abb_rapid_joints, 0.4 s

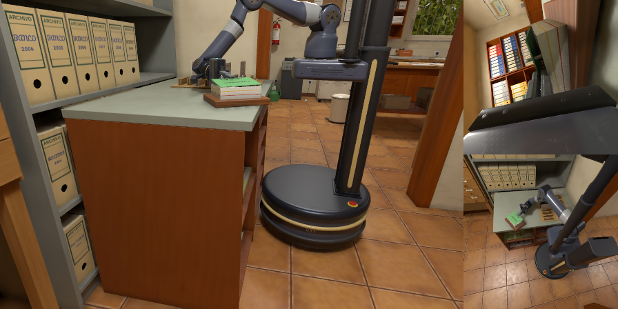R joints -33 85 53 74 96 -49, 363 454 858, -76 65 -10, 7 -8 -99, 5. Torso joints 533. Base. Camera 74 1410 968, 26 -89 -38, -96 -29 1
MoveAbsJ [-33.2,84.9,52.9,74.0,96.4,-48.7], vmax, fine, tool0;
g_MoveTo 5.2;
Set_torso [533.0];
Set_base [0.0,0.0,0.0];

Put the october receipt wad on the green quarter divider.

MoveAbsJ [-32.4,85.0,52.4,73.3,97.0,-48.4], vmax, fine, tool0;
g_MoveTo 8.0;
Set_base [0.0,0.1,0.0];
